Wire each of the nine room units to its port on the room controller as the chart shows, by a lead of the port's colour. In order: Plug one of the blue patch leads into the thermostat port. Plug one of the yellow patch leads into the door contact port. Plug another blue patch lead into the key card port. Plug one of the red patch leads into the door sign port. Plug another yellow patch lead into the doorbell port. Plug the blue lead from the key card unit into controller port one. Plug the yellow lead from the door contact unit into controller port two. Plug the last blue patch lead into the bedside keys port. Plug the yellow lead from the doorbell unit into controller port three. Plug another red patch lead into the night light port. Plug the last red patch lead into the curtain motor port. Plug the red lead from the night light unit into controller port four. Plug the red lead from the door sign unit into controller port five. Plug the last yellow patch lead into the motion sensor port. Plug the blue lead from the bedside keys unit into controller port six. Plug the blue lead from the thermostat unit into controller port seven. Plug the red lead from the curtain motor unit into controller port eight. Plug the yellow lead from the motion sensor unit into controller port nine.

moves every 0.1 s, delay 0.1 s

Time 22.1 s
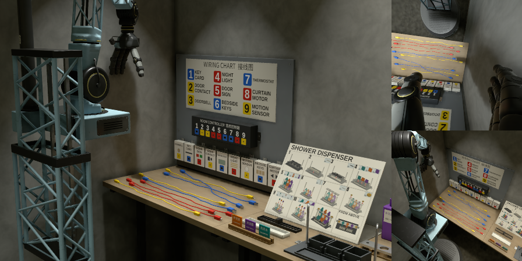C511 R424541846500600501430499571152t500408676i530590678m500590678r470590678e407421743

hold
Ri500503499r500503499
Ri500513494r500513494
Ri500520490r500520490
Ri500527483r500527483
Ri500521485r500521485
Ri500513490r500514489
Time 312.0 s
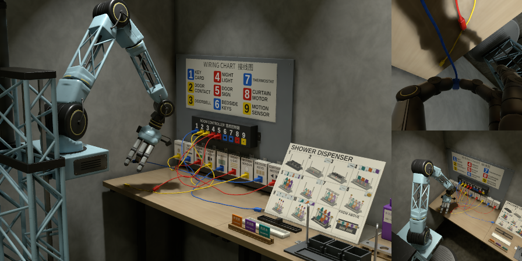C511 R436637810458590492501492400010t500481657i530595676m500515659r470595676e414477776

R496471485499476501500
R500475488499476501500
R504479491499475501500
R506481493499475501500
R507484495500475501500
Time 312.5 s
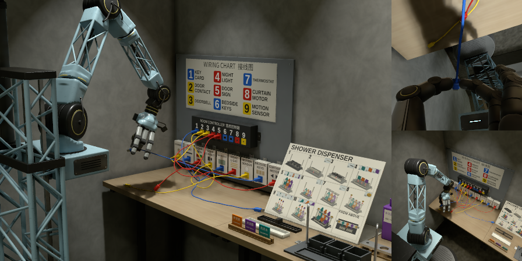C511 R436623803464590475544492410010t500481657i530595676m500515659r470594677e408471769

R510487496500476501500
R512489498499476501500
R513491499499475500500
R514492499500475500500
R515492500500476500500
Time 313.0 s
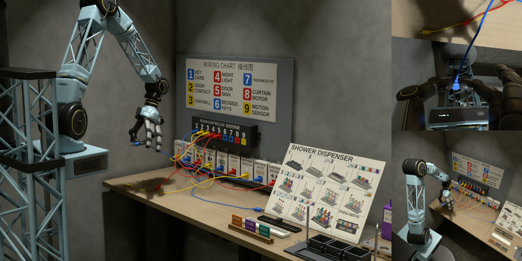C511 R441617801477590462578493438010t500481657i530595676m500515659r470594677e406470768

R517493501499476500500
R517495502499476500500
R518496502500476500500
R519496502500475500500
R519497502500475500500
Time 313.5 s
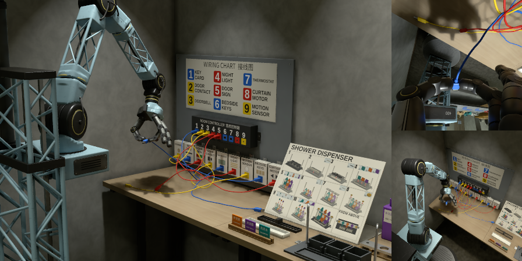C511 R452614801497589455598494482010t500481657i530595676m500515659r470594677e405469767

R519498503499476500500
R520498503499476500500
R520499503500476500500
R520500504500476500500
R520500504500476500500
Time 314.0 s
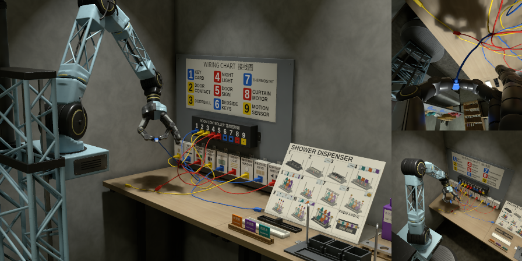C511 R461614802514589457598495521010t500481657i530595676m500515659r470594677e405469766

R521500504500476500500
R521500504500477500500
R521501504500477500500
R522501505500476500500
R522501505500476500500
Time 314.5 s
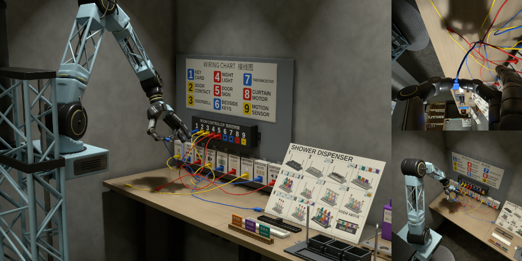C511 R473614805530589466579496561010t500481657i530595676m500515659r470594677e407468763

R522501504500476499500
R522502504500476499500
R521502504501477500500
R521501504501477500500
R522501504500476500500t500516490m500475484
